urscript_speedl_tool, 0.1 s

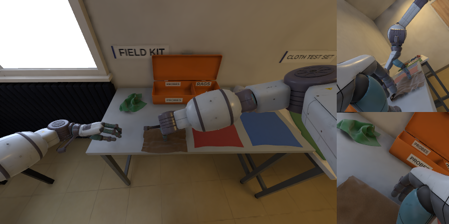R -18 596 431, -1 100 1, -1 -1 100, 81, tips 22 7 153, 30 108 154, 6 109 154. L -291 570 375, 66 74 12, -73 67 -13, 30, tips 21 -33 153, 30 -83 154, 6 -83 154. Base. Head 0 45. Camera 1449, 0 71 71, 100 0 0

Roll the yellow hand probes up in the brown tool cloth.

speedl(in_tool([0.004, 0.000, 0.010, 0.00, 0.00, 0.00]), a=5) # right
rq_move(80) # right
set_thumb([0.000, 0.000, 0.000]) # right
set_index([0.000, 0.000, 0.000]) # right
set_middle([0.000, 0.000, 0.000]) # right
speedl(in_tool([0.000, 0.000, 0.000, 0.00, 0.00, 0.00]), a=5) # left
rq_move(191) # left
set_thumb([0.000, 0.000, 0.000]) # left
set_index([0.000, 0.000, 0.000]) # left
set_middle([0.000, 0.000, 0.000]) # left
set_base([0.000, 0.000, 0.00])
set_head([0.00, 0.00])
